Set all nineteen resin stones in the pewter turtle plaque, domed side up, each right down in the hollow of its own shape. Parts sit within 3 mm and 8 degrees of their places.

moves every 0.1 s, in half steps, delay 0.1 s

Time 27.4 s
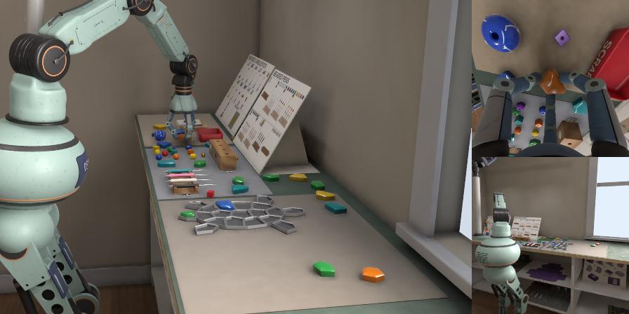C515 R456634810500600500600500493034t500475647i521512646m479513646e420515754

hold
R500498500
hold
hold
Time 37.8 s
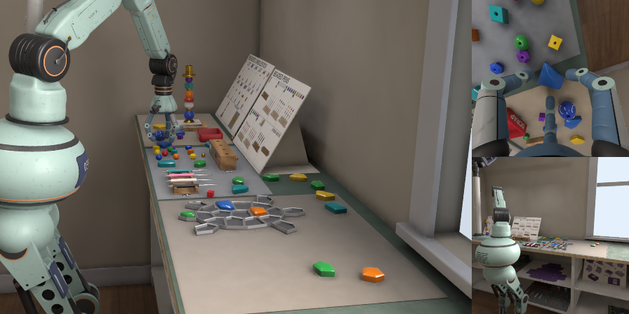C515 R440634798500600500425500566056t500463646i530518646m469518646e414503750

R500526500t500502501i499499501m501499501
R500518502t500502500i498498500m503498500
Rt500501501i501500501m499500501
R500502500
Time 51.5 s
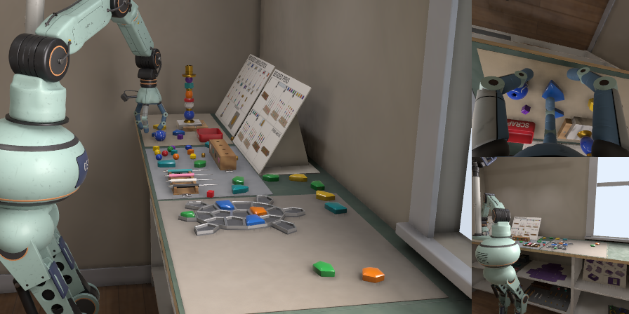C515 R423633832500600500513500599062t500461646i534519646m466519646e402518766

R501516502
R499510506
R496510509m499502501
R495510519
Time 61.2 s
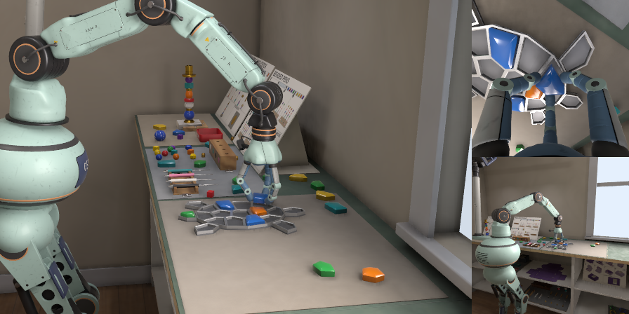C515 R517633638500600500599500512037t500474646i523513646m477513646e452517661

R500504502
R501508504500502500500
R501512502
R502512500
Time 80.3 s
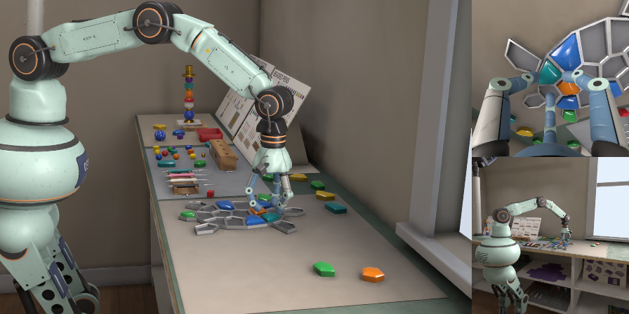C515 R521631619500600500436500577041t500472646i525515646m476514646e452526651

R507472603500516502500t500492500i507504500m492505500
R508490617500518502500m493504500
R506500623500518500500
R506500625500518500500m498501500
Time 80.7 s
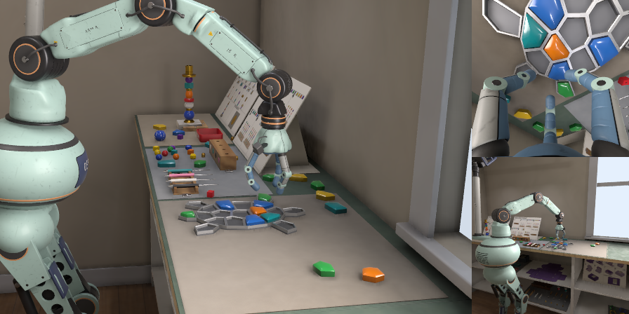C515 R522625639500600500445500584055t500464646i531518646m470517646e452517663

R506500625502520500500
R506500623502520500500
R508500624500518500500
R508500626500518500500
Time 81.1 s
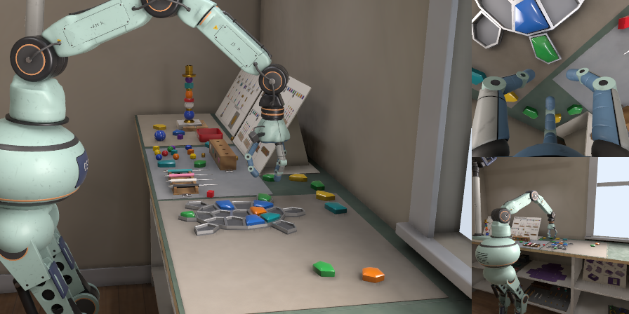C515 R524625667500600500458500591058t500463646i532519646m468518646e453513677

R506504623500518500500
R505510619502518500500
R506520600502516500500
R506526576500512500500
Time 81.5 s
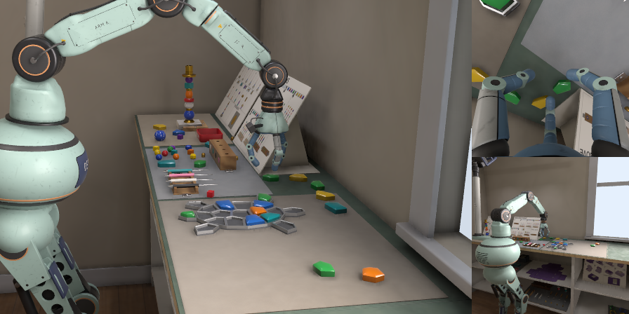C515 R525626694500600500471500596058t500463646i532519646m468518646e454514691

R503522544500506500500
R502514517
R500506502502502500500
R498504500
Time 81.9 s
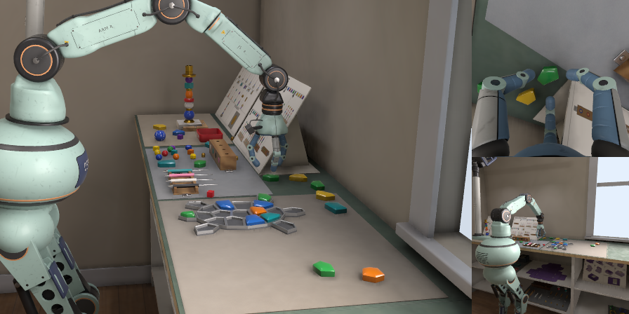C515 R526630705500600499476501597058t500463646i532519646m468518646e455519697

hold
hold
hold
R500514498t500504500i496498500m503498500
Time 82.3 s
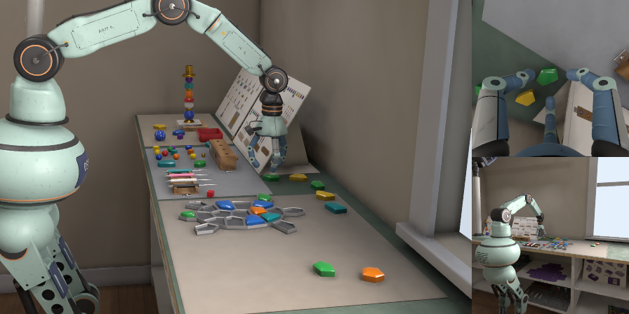C515 R526631705500600500477500597058t500463646i532519646m468518646e455519696

R501526496
R501532496t500504500
R500528498500502498500t500499500i500500501m500500501
R500522500t500503499i496497499m504498499
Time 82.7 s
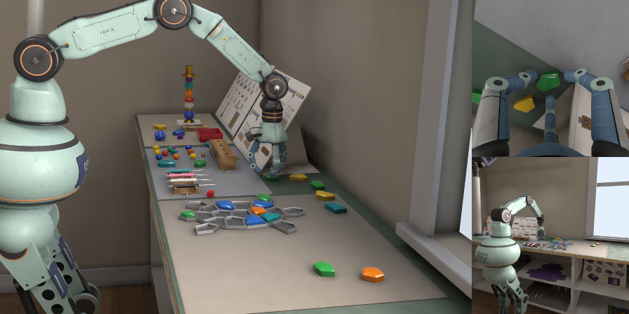C515 R526636704500600500477500597051t500467646i529517646m471517646e456522696

R500512502t500501500i499499500m502499500
Rt500502500i497498499m503499499
R500502500t500505499i493496498m506497498
Rt500501500i498499500m501500500
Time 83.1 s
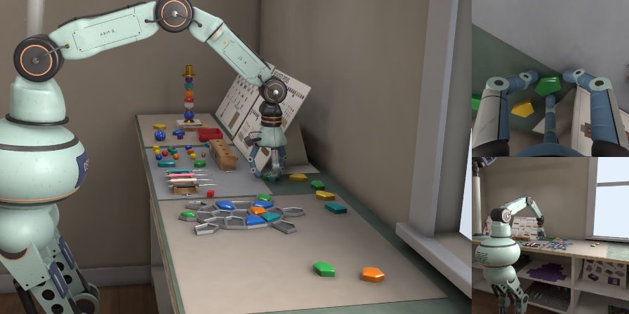C515 R526639705500600500478500598047t500469646i527516646m473516646e457523696

Rt500504499i495497499m505497499
Rt500502501i499499501m505497502
Ri498499501
Rt500502501i498499501m501499501
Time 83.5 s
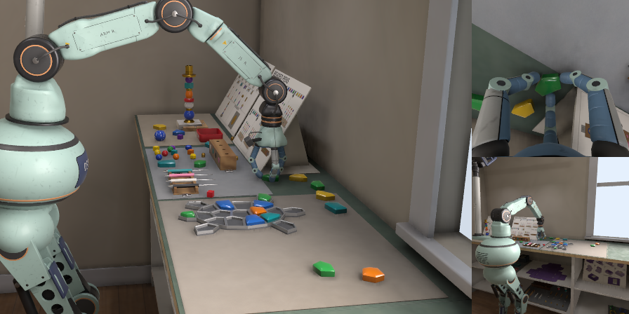C515 R526639705500600500478500598037t500473646i522513645m478513646e457524696

Rt500504501i497498501m502498501
Rm500499500
Rt500502499i498498499m504498499
Rt500504497i493496496m508495496
Rt500505497i492495496m509495496
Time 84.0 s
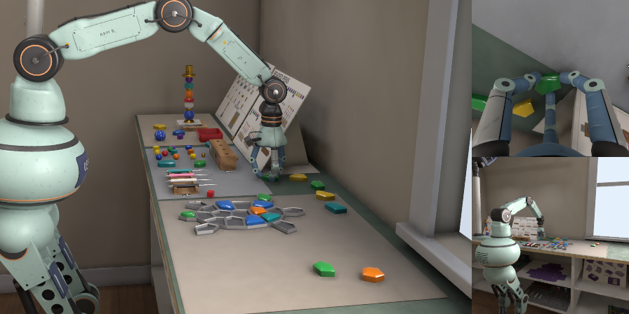C515 R526638705500600500478500598034t500474647i521512647m479512647e457523696

Rt500507498i492495497m509495497
R500492500t500507498
R500484500
R500476500
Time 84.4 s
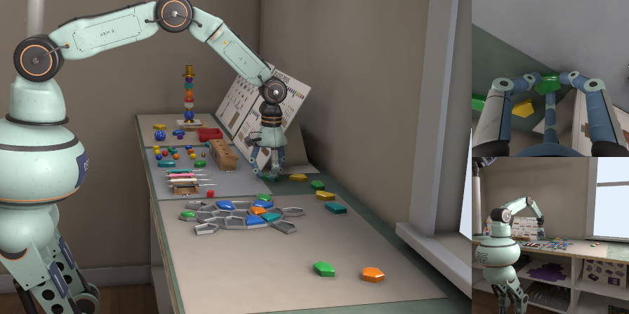C515 R526638705500600500478500598032t500474646i520512646m481511646e457523696

R500470500
R500472500
R500480500
R500490500
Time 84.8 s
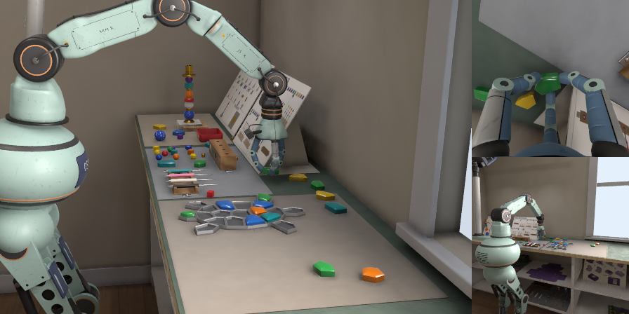C515 R526633705500600500478500598032t500475646i520512646m481512647e455519696

R500496500
hold
hold
R497490495500506500500
R492478490500514500500m508494496
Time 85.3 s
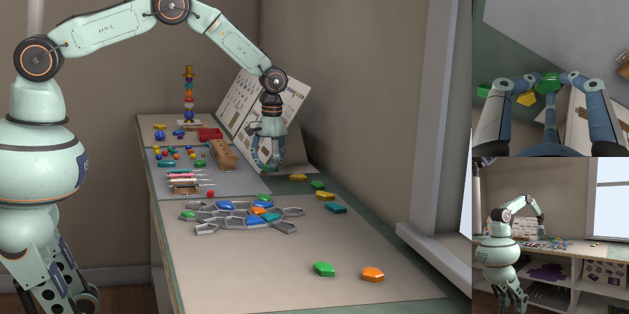C515 R526631705500600500478500598032t500475646i520512646m481512647e455519696

R481470477500534500500
R470472462500554502500
R461482449500570502500
R458494444498578500500
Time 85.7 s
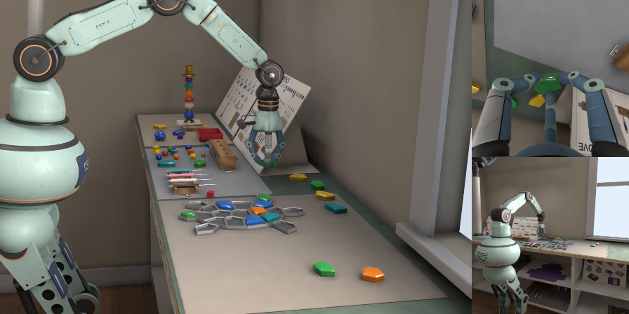C515 R522626700500600500503500600032t500474646i520512646m481511646e452512693

R456498444498582500500
R456500444500582502500
R456500444500582502500
R456500444500582502500
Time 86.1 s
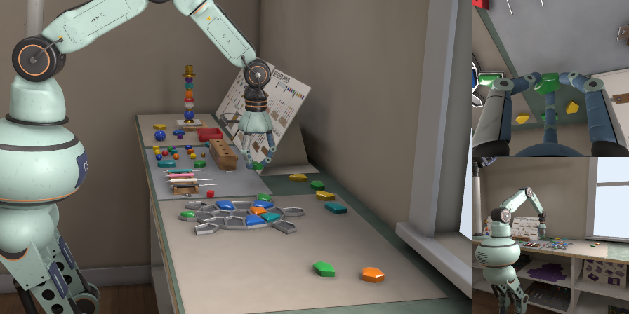C515 R513625687500600500559500581032t500474646i520512646m481511646e448504687

R454500443500582502500
R454500443500582500500
R458500444498580500500
R458498444498582501500
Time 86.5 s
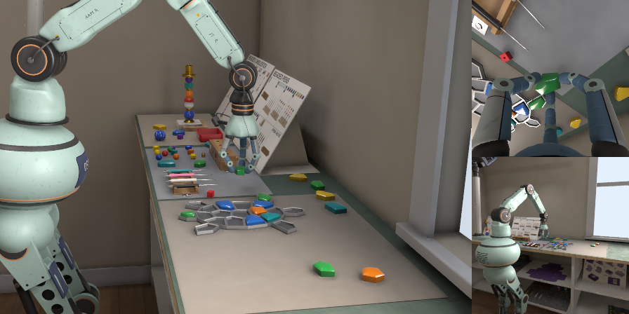C515 R503625675500600501595500532032t500474646i520512646m481511646e444498681

R456500444500582502500
R456500444500582500500
R456500444498580501500i493494497m507494497
R456498444498582501500
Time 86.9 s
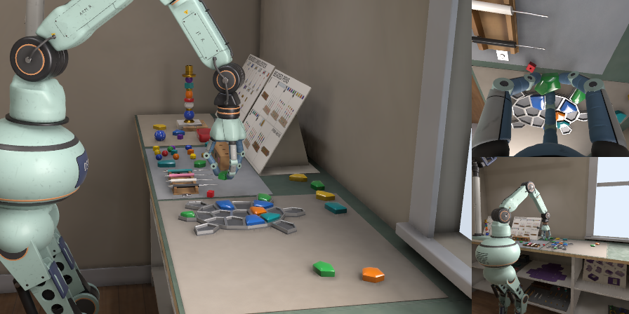C515 R494625663500600500596500472032t500474646i520512646m481511646e440494674

R458500444500580500500
R456502444500582500500
R456506444500580502500
R458514446498578501500
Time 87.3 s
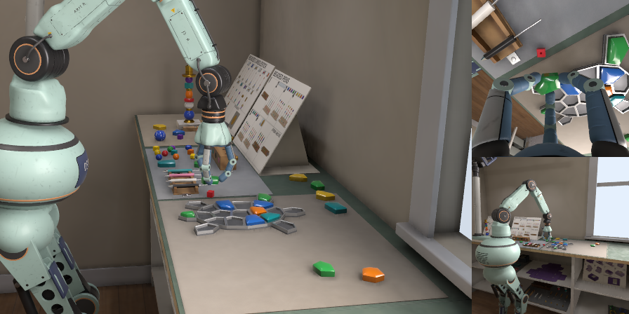C515 R484625650500600500562500422032t500474646i520511646m481511647e437492668

R466526456498564501500
R475534467498548500500
R486528482500528500500
R496516493500510500500
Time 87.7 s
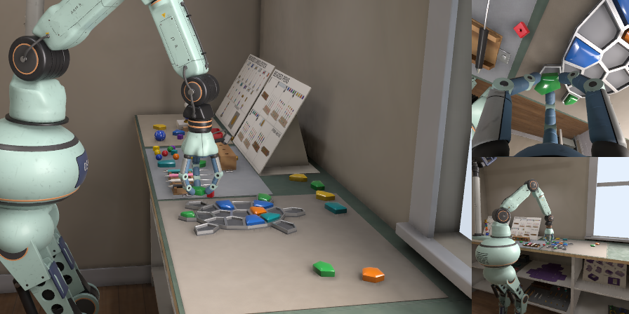C515 R477630641500600500518500402032t500474646i520511646m481511647e436493661

hold
R500502500
hold
hold
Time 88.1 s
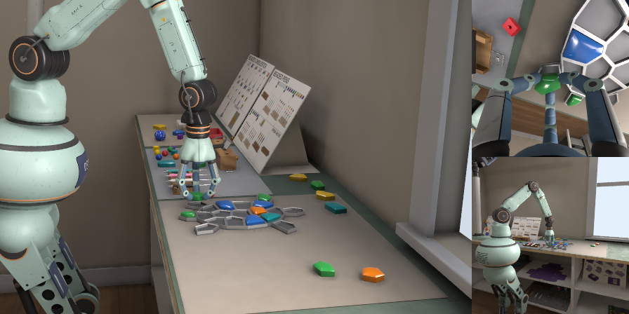C515 R476632640500600500513500401032t500474646i520511646m481511647e437495660

hold
R501506502
R503510505
R503512503
R502512500
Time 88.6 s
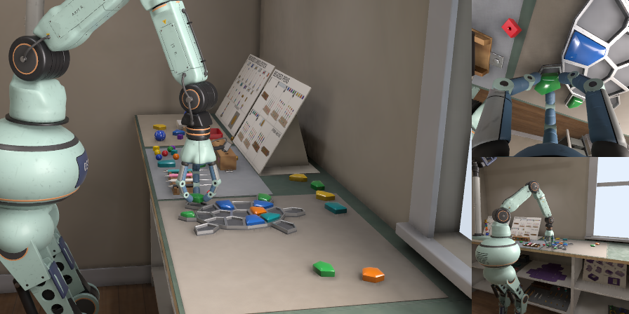C515 R477634640500600500513500401032t500474646i520511646m481511647e438495660

R500512500
R500508500t500505498i495496498m506496497
R500504500t500502499i498499499m502499499
Rt500499500i501501500m499501500
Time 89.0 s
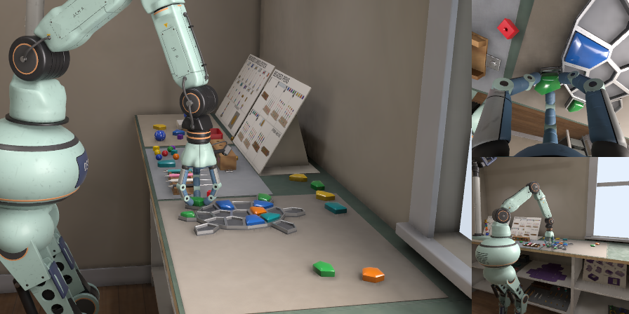C515 R477636640500600500514500401032t500474646i521511646m481511647e439497660

Rt500497500i503502500m497502500
Rt500497500
hold
Rt500501500i502501500m497502500
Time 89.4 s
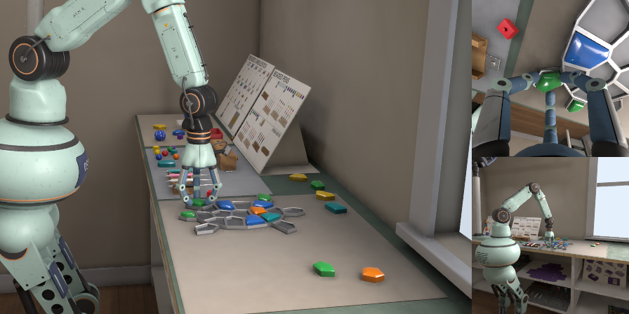C515 R477636640500600500514500401038t500471647i523513646m478513647e439497660

Rt500501500
hold
hold
R500486502
R500470508500498500500
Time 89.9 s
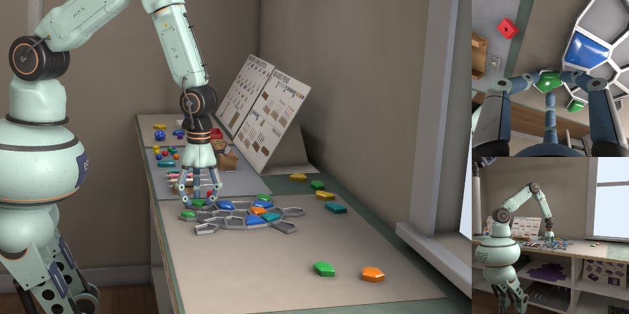C515 R477636640500600500514500401041t500472647i524514646m476514647e439497660

R497452528500494500500
R491442551500490500500t500494500i505503500m495503500
R484458579500486500500t500492500i507504500m493504500
R479484600500484500500i507504500
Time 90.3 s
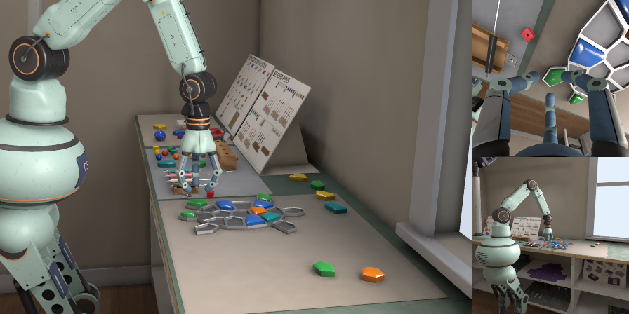C515 R476627646500600500518500402042t500471647i525514646m475515647e434490665

R476498612502482500500t500496500
R475500615502480500500
R475500615500480500500
R478500614500480500500
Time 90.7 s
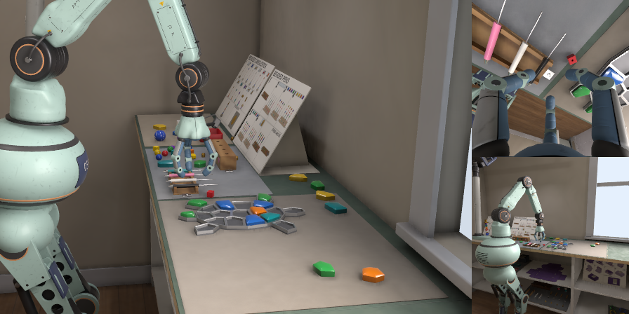C515 R471625670500600500531500405057t500464647i532518646m469518647e431484678

R480498614502480500500
R479500616502480500500
R480500614502480500500
R482500615502480500500
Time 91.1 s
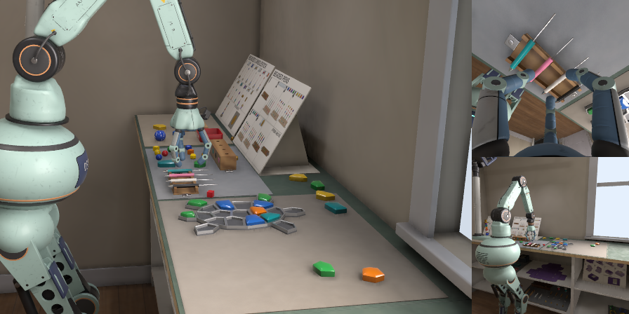C515 R466624695500600499545499411057t500463647i532518646m469518647e430483692

R485500616502480500500
R487502616502480500500
R488500614502480500500
R490500615502480500500
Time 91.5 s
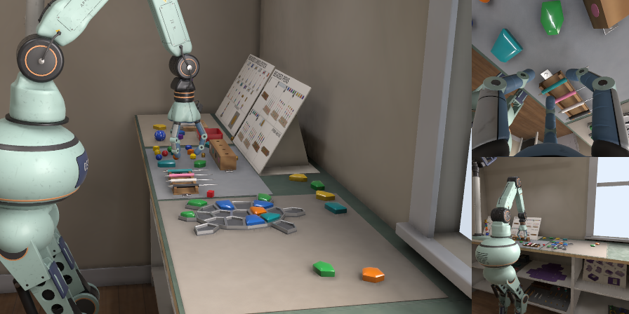C515 R463625720500600499558499419057t500463647i532518646m469518647e427483706

R493500618502480500500
R495500618500480500500
R500500617500480500500
R503502618502480500500
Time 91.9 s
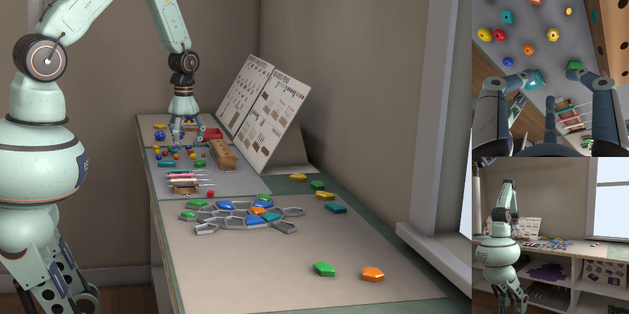C515 R461624746500600499570499428058t500463647i532518646m469518647e425487719

R508500615502480500500
R514500617502480500500
R523500613502480500500
R534502612502480500500
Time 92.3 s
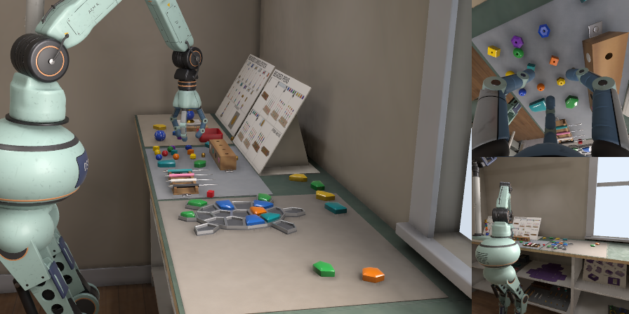C515 R462624771500600499580499440058t500463647i532518646m469518647e424494732

R548506605502480500500
R559514593502480500500
R562524567502484499500
R554530540502490499500
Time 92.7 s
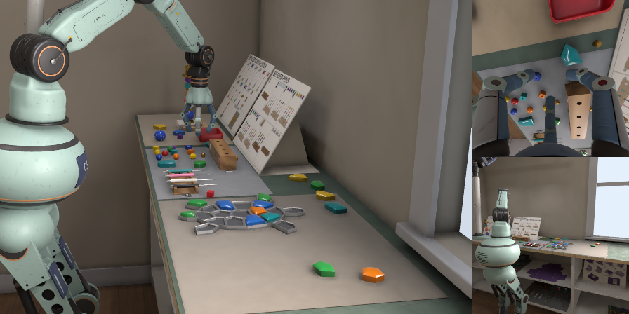C515 R472626794499600499588500452058t500463647i532518646m469518647e427509743

R534524519502494499500
R515514508
hold
hold
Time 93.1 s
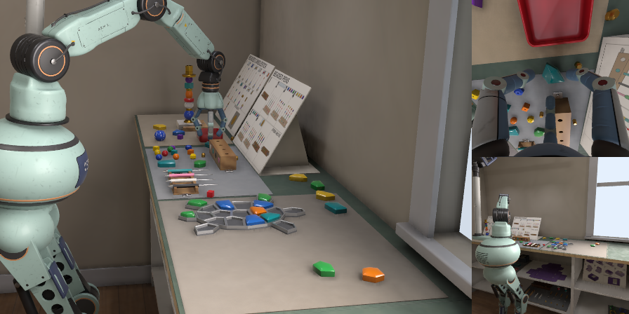C515 R480631800500600500590500457058t500463647i532518646m469518647e431519747

hold
hold
hold
R500514498500496500500t500505500i496498500m504497500
R501528496500494500500
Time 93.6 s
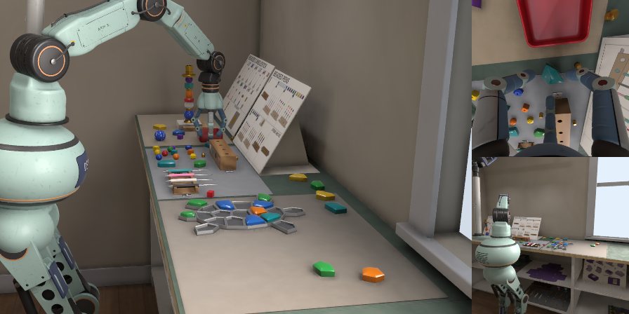C515 R480631800500600500590500457058t500463647i532518646m469518647e431519746

R500534498t500505500
R500530500m503499499
R500522500t500505499i493496499m507496498
R500512500t500501500i499499500m501500500
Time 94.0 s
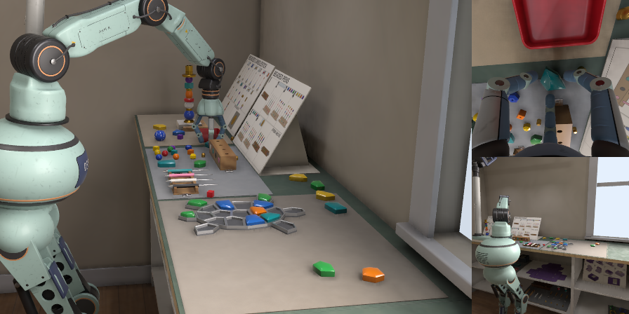C515 R480637799500600500591500460048t500469647i528516646m472516647e432523747

R500504500t500499500
Rm497502501
Rt500504500i497498500m503498500
Rt500504500
